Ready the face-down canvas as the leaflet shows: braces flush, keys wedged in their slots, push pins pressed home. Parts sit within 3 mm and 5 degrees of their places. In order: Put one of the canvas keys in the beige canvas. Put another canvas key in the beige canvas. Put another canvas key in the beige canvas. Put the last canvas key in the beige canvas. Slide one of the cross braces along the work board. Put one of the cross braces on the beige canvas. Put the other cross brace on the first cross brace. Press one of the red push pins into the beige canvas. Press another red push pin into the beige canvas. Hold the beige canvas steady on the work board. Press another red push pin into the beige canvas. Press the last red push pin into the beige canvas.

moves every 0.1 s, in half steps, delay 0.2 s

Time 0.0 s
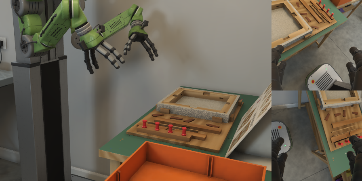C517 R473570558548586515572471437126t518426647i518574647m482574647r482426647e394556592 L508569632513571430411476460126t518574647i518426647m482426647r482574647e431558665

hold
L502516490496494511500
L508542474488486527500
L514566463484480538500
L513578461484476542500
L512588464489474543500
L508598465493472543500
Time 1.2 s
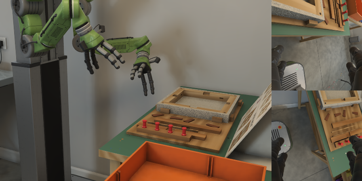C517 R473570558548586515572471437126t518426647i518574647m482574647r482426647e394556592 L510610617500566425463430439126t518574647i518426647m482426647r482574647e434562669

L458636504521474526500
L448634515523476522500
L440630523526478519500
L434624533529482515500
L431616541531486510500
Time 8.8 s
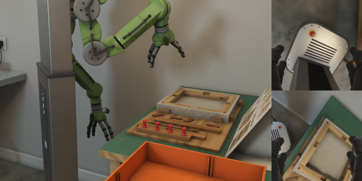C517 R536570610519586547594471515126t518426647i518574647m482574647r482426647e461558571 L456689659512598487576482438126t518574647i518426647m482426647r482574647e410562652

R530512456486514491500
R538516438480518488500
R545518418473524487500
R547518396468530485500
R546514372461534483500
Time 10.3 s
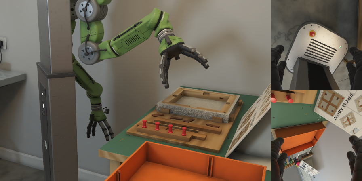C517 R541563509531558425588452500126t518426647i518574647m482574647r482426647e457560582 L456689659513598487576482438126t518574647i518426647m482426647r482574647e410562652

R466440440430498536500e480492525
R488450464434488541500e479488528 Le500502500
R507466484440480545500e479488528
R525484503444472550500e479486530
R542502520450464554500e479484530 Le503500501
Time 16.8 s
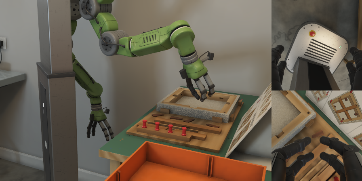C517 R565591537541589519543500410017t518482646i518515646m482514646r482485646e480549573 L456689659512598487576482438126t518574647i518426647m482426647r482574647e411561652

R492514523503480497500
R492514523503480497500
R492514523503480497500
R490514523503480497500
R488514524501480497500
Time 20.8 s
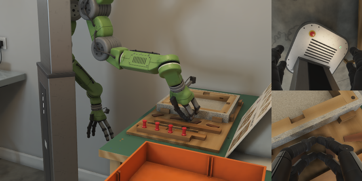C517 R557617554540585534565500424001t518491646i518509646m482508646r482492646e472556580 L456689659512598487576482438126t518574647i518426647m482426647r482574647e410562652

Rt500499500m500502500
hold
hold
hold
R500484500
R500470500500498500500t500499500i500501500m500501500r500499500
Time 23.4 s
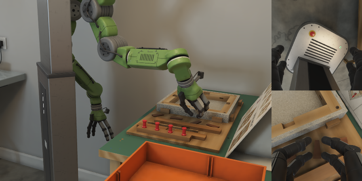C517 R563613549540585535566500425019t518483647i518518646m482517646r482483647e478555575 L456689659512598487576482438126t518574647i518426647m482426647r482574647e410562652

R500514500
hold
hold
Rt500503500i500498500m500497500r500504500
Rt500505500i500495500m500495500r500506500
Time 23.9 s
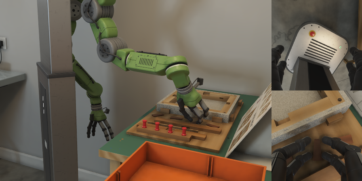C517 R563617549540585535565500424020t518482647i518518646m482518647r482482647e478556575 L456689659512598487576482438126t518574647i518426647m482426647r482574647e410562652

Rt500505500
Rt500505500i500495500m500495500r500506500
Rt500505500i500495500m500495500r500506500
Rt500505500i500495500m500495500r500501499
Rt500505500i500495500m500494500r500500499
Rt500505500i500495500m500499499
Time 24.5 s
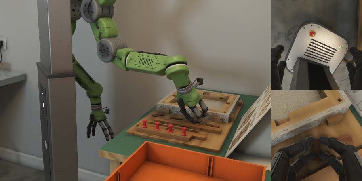C517 R563617549540585534565500424005t518490647i518511647m482512647r482489648e478556575 L456689659513598487576482438126t518574647i518426647m482426647r482574647e410562652

Ri500495500
Rt500502498i500496498m500494497r500506498
Rt500503498i500496497m500492498r500506498
Ri500496497m500492498
Rt500503499
hold
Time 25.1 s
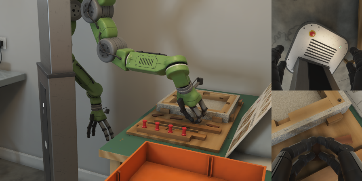C517 R563617549540585534565500424000t518494646i518507646m482511647r482488647e478556575 L456689659512598487576482438126t518574647i518426647m482426647r482574647e410562652

R498498501
R499478503
R501454502
R503434503500498500500
R506430509500492500500
R522446528500472500500
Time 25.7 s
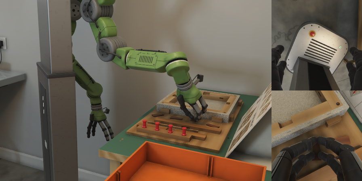C517 R563612549540585534565500424000t518495646i518507646m482510647r482488647e477555576 L456689659512598487576482438126t518574647i518426647m482426647r482574647e410562652

R537472550500450500500
R543488571500436500500
R536496587500428500500
R525498602503424501500
R516498607503422501500e562494493
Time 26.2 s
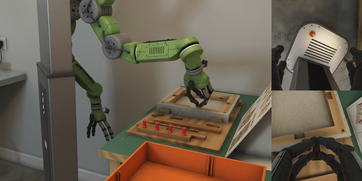C517 R570601561525585546588499453000t518495646i518507646m482510647r482488647e488551569 L456689659512598487576482438126t518574647i518426647m482426647r482574647e410562652

R509498610502422499500e563496501 Le503498501
R505500612502424499500
R503498611502424499500
R498500610500424500500
R495498607500424500500
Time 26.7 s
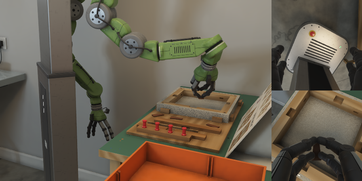C517 R572601587493585552599500514000t518495646i518507646m482510647r482488647e501550569 L456689659513598487576482438126t518574647i518426647m482426647r482574647e410562652

R493498602502424499500
R491498596502424499500
R488502591500430500500
R487516572500446500500
R485532549502466499500
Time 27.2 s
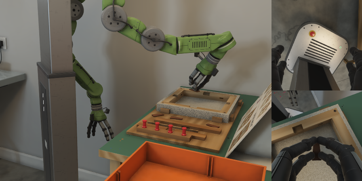C517 R570601616458585532561500579000t518495646i518507646m482510647r482488647e522542583 L456689659512598487576482438126t518574647i518426647m482426647r482574647e410562652

R484546526502484499500t500502499
R484552508i500497499
R490536502
hold
hold
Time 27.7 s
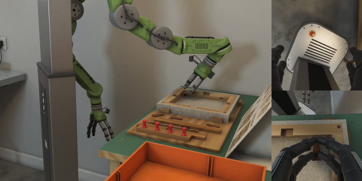C517 R566612625451584522542500591000t518494646i518507646m482510647r482488647e524545588 L456689659512598487576482438126t518574647i518426647m482426647r482574647e410562652

R497498499
hold
Ri500496498
R494498500
R491498504500502500500
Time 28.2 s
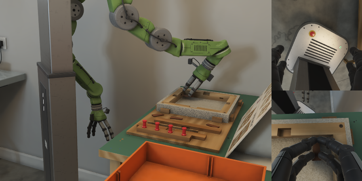C517 R566612625452585523543500591000t518494646i518508646m482510647r482488647e524546588 L456689659512598487576482438126t518574647i518426647m482426647r482574647e410562652

R487498505
R485500506
R481498507
R478498509
R476498510
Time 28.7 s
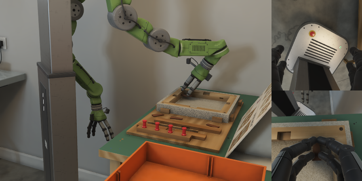C517 R564612627452585523543500590000t518494646i518507646m482510647r482488647e521547588 L456689659512598487576482438126t518574647i518426647m482426647r482574647e410562652

R478500509
R485500506
hold
hold
Ri500497499
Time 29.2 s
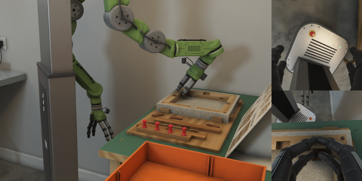C517 R559612629452585523543500590000t518494646i518507646m482510647r482488647e517548588 L456689659512598487576482438126t518574647i518426647m482426647r482574647e410562652

hold
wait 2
Rt500500499i500498499m500495498r500506498
Rt500496500i500502500m500500499r500502499
Rt500492500i500507500m500504499r500498499
Rt500492501i500508501m500506500r500497500
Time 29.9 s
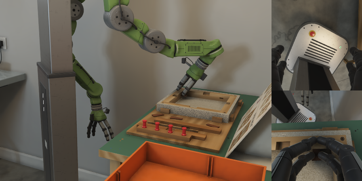C517 R559612629452585523543500590000t518494646i518508646m482510647r482488647e518548588 L456689659512598487576482438126t518574647i518426647m482426647r482574647e410562652

Rm500505500r500496500
Rt500497500r500498500
Ri500501500
hold
hold
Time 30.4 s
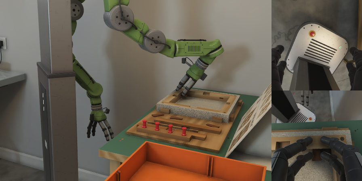C517 R559612629452585523543500590015t518485647i518515647m482515647r482485646e518548588 L456689659512598487576482438126t518574647i518426647m482426647r482574647e410562652

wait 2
R497498499
Ri500501500m500501500r500499500
R499490498t500498500i500502500m500502500r500498500
R501476497
R507458495
R512444491t500501500i500499500m500499500
R515450462500502500500t500502499i500497499m500497499r500503499e506460487 Le500502500
R516472421500508500500t500505498i500492497m500492497r500508497e501460470 Le500502500
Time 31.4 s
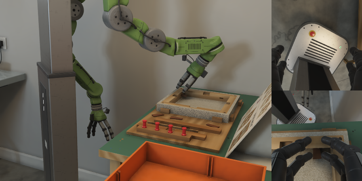C517 R560606628452585523543500590018t518483646i518517647m482517647r482483646e518544587 L456689659512598487576482438126t518574647i518426647m482426647r482574647e410562652

R518492388500510500500t500501500i500498500m500498500r500501500e500464457 Le500502500
R518498377500512500500t500503500i500495499m500495499r500504499e504472455
R519500374498512501500t500499502i500503502m500503502r500497502e510472455 Le505498502
R519500374498510501500t500499501i500503501e515474456 Le503500501
R520500376498510501500m500503501
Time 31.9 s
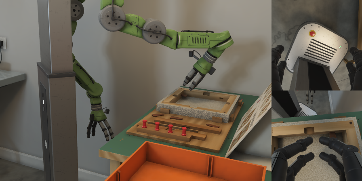C517 R565601604455585528551499586009t518486646i518512645m482512645r482487645e518535577 L456689659512598487576482438126t518574647i518426647m482426647r482574647e411561652

R522498375498512501500
R521500373498512501500
R519500374497510499500
R519500379497510499500
R520502382497510499500e532498444
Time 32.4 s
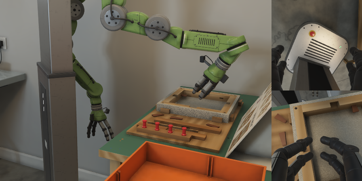C517 R571601571457584533560499580014t518485647i518515647m482515647r482485647e525532564 L456689659512598487576482438126t518574647i518426647m482426647r482574647e410562652

R517510396497510499500e531506447 Le490504497
R514520415497508499500e527512453 Le496500500
R509532441
R506544465497502499500
R502538484
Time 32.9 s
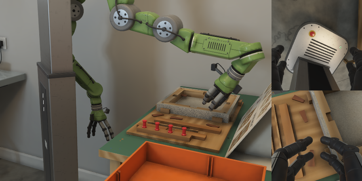C517 R575603546460584536566500575014t518485647i518515647m482515647r482485647e531532552 L456689659512598487576482438126t518574647i518426647m482426647r482574647e409562651

R500518496
hold
hold
hold
hold
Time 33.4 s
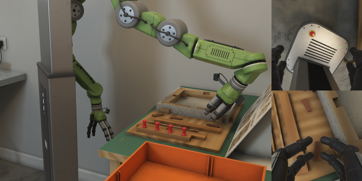C517 R576611541460585536567500574014t518485647i518515647m482515647r482485647e534535549 L456689659512598487576482438126t518574647i518426647m482426647r482574647e410562651

hold
hold
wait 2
R497512503500502500500
R496526501
R498530501502502499500
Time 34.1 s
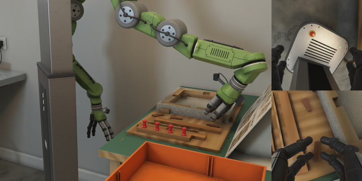C517 R576611541461585535567500574014t518485647i518515647m482515647r482485647e534536549 L456689659512598487576482438126t518574647i518426647m482426647r482574647e410562652

R500522500
R498512501
hold
hold
R498498501
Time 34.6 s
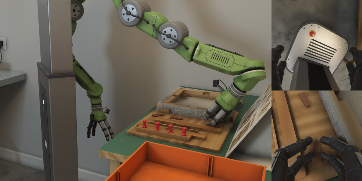C517 R576617541461584537568499573014t518485647i518515647m482515647r482485647e535537548 L456689659512598487576482438126t518574647i518426647m482426647r482574647e410562652

hold
Rt500503500i500497500m500497500r500503500
Rt500506500i500495500m500495500r500505500
Ri500495500m500495500r500505500
Rt500506500i500495500m500495500r500506500
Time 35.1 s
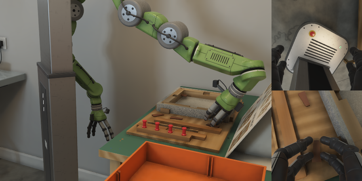C517 R576617541461585537568499573012t518486647i518514647m482514647r482486647e535537548 L456689659512598487576482438126t518574647i518426647m482426647r482574647e410562652

Rt500505500i500495500m500494500r500506500
Rt500505500i500495500m500497500r500506500
Rt500501499i500498499m500496498r500504498
Rt500504497i500494496m500491495r500509495
Rt500503498i500495497m500492496r500508496
Ri500496498r500507497
